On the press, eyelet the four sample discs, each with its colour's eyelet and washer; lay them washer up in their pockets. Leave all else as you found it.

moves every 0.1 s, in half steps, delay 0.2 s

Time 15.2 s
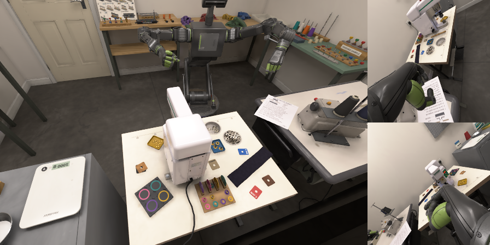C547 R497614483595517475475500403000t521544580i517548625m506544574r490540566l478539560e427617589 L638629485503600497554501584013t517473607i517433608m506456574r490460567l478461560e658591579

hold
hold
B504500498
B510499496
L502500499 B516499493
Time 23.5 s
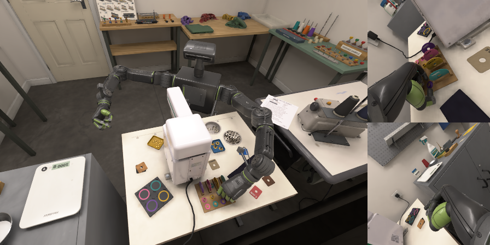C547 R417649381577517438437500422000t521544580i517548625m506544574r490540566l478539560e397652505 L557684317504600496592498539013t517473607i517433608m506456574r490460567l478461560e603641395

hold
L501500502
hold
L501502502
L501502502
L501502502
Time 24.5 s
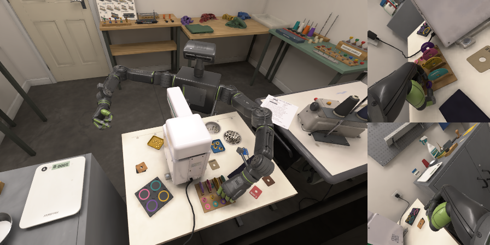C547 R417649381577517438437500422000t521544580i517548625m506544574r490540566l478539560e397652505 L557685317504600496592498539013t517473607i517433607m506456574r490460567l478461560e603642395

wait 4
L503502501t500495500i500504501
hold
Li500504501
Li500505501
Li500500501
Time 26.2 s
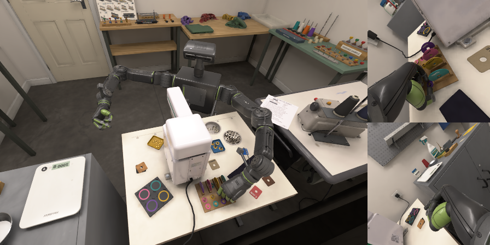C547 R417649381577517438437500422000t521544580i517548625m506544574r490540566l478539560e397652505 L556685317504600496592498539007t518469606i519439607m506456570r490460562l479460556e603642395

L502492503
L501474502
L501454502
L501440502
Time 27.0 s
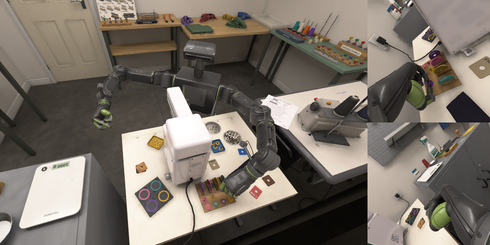C547 R417649381577517438437500422000t521544580i517548625m506544574r490540566l478539560e397652505 L556672318503600497591499540006t518468606i518439608m506456569r490459561l479460555e600638396

L470458542509488518500e536478520
L478470533510490515500e526488515
L488482519506494510500
L495494508
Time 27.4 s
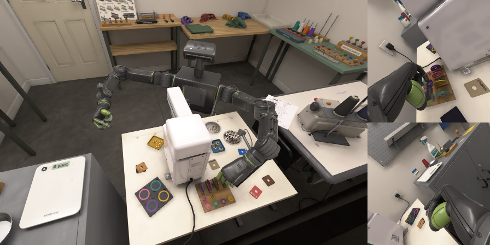C547 R417649381577517438437500422000t521544580i517548625m506544574r490540566l478539560e397653505 L549662325492600502588506547006t518468606i518439608m506456569r490459561l479460555e604633399

hold
hold
hold
B497499504
B491496515
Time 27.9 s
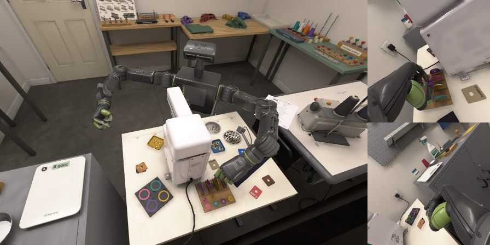C547 R417649381577517438437500422000t521544580i517548625m506544574r490540566l478539560e397652505 L548660327489599504587508548006t518468606i518439608m506456569r490459561l479460555e606632400

B481492531
Lt499499500i501503499 B472488547
B465484559
B461482565
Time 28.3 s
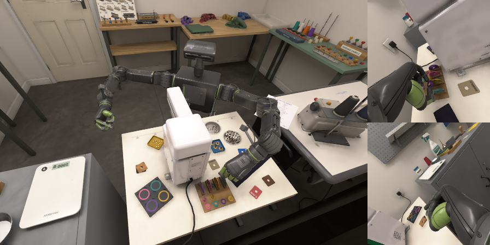C547 R422649379579517442441500419000t521544580i517548625m506544574r490540566l478539560e396652504 L555661331489599504585508552006t518468606i518439608m506456569r490459561l479460555e610632408

B459481569
B461481568
B464483562
B469486553
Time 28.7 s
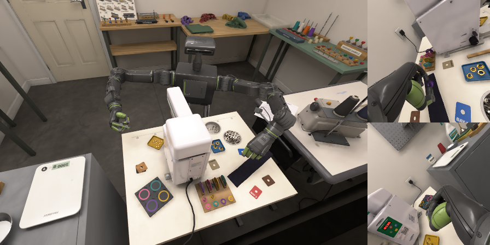C547 R444649380589517458457499410000t521544580i517548625m506544574r490540566l478539560e395652496 L584660358488599501573508568006t517469607i519439608m506456569r490459561l479460555e623632443

B477490539
B486494523
B495498509
hold
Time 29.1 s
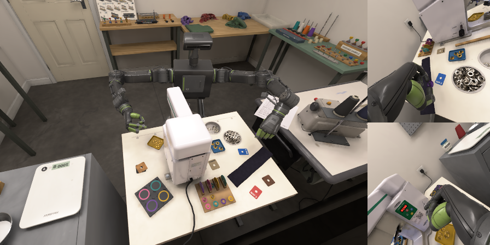C547 R462648382595517473473499404000t521544580i517548625m506544574r490540566l478539560e394652488 L603660384488599499561508579006t517469607i519439608m506456569r490459561l479460555e628632473

hold
hold
hold
hold
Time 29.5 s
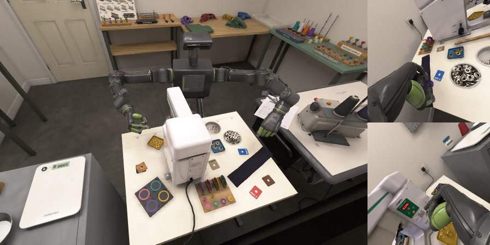C547 R464649382595517474474500403000t521544580i517548625m506544574r490540566l478539560e394652487 L605661385488599499560508579006t517469607i519439608m506456569r490459561l479460555e629632476

hold
hold
R501500502 L501500502
R501510502e500514500 L499510503e500514500
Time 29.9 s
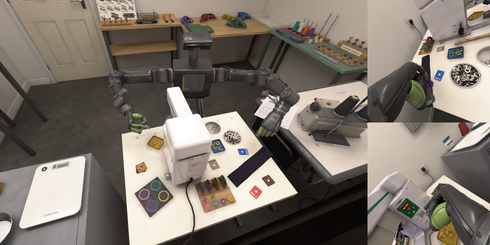C547 R463649382595517474474500403000t521544580i517548625m506544574r490540566l478539560e394652487 L605660385488599499560508579006t517469607i519439608m506456569r490459561l479460555e629632476

R501526502e500530500 L499528503e500530500
R499540503e500542500 L501542502e500542500
R501542502e500544500 L501542502e500544500
R501538502e500542500 L501538502e500542500
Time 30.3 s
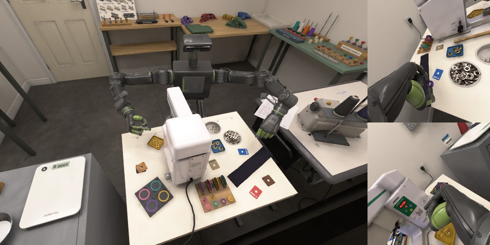C547 R464654382595517474474500403000t521544580i517548625m506544574r490540566l478539560e394656487 L605665385488599499560508579006t517469607i519439608m506456569r490459561l479460555e629635476

R501526502e500532500 L501526502e497532499
hold
hold
hold
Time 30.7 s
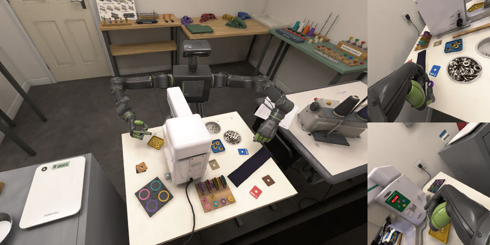C547 R464661382595517474474500403000t521544580i517548625m506544574r490540566l478539560e394664487 L605673385488599499560508580006t517469607i519439608m506456569r490459561l479460555e629644476

hold
hold
L494494518499494506500
L486488535497488511500
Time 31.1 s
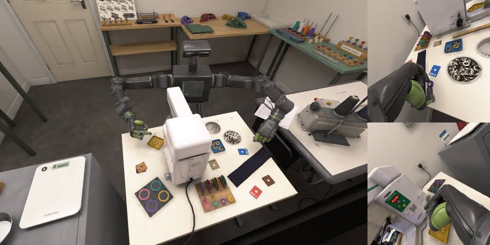C547 R464661382595517474474500403000t521544580i517548625m506544574r490540566l478539560e395665487 L605672385488599499560508579006t517469607i519439608m506456569r490459561l479460555e628644476

L478482551495480515500
L467480561494476520500
L453478565494474525500
L442478562497474525500e533492569
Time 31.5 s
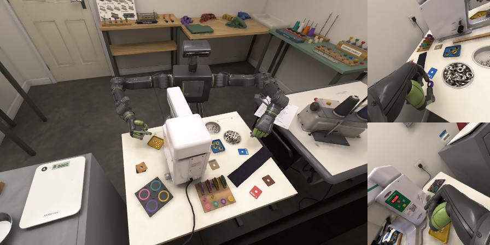C547 R464661382595517474474500403000t521544580i517548625m506544574r490540566l478539560e394665487 L601670393480598494550515585006t517469607i519439608m506456569r490459561l479460555e636643484

L430478558500474526500
L420480552503476527500
L414482547504478526500
L410484542504478526500
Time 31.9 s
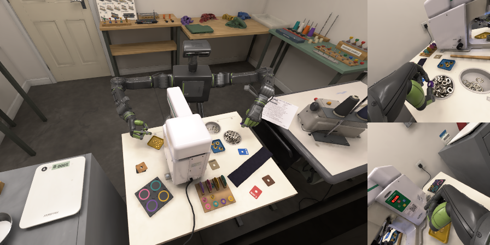C547 R464661382595517474474500403000t521544580i517548625m506544574r490540566l478539560e395665487 L586665405464592486529525592006t517469607i519439608m506456569r490459561l479460555e643642499

L407484537506478525500e486470504
L405486533506478525500e482474490
L404490527506478525500
L402496521509480525500
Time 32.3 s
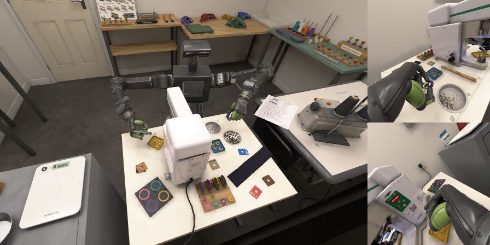C547 R463661382595517474474500403000t521544580i517548625m506544574r490540566l478539560e395665487 L566661413450585482509526596006t517469607i519439608m506456569r490459561l479460555e642637503

L402500514510480527500
L402508505512478528500t501499499i500502499
L401516493514478527500
L405522484513480525500e427478435
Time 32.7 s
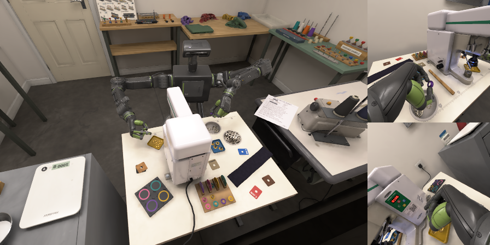C547 R463661382595517474474500403000t521544580i517548625m506544574r490540566l478539560e394665487 L543660417438575478490520597006t517469607i519439608m506456569r490459561l479460555e634628498

L411524478512482523500e425488433
L417524476513486520500e429498436
L428518479510490515500e436502446
L440512483505494508500
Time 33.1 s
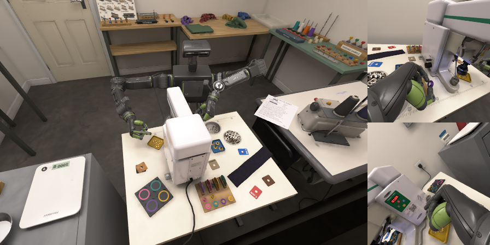C547 R463661382595517474474500403000t521544580i517548625m506544574r490540566l478539560e395665487 L522665413429566476474508596006t518469607i518439608m506456569r490459561l479460555e618622485

L454506486
L466504491
L482500494
hold
